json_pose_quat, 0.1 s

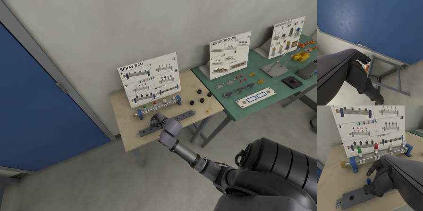R 455 -322 912, 46 38 -80, 46 -88 -15, 14, tips 15 26 124, 22 67 126, 5 44 74, -11 40 66, -27 37 59. L 503 376 929, 42 55 -72, -89 9 -45, 96, tips 15 12 123, 26 -105 124, 5 -106 125, -16 -106 122, -40 -102 103. Base. Head -53 56. Camera 203 -57 1655, 34 -44 -83, -80 -60 0
{"right": {"position": [0.455, -0.322, 0.912], "rotation": [0.141, -0.926, -0.206, -0.282], "gripper": 0.014, "thumb": [0.015, 0.026, 0.124], "index": [0.022, 0.067, 0.126], "middle": [0.005, 0.044, 0.074], "ring": [-0.011, 0.040, 0.066], "little": [-0.027, 0.037, 0.059]}, "left": {"position": [0.503, 0.376, 0.929], "rotation": [0.369, -0.674, 0.639, 0.039], "gripper": 0.096, "thumb": [0.015, 0.012, 0.123], "index": [0.026, -0.105, 0.124], "middle": [0.005, -0.106, 0.125], "ring": [-0.016, -0.106, 0.122], "little": [-0.040, -0.102, 0.103]}, "base": [0.000, 0.000, 0.000], "head": [-0.923, 0.979]}

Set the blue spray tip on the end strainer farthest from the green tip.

{"right": {"position": [0.462, -0.327, 0.897], "little": [-0.027, 0.038, 0.059]}}
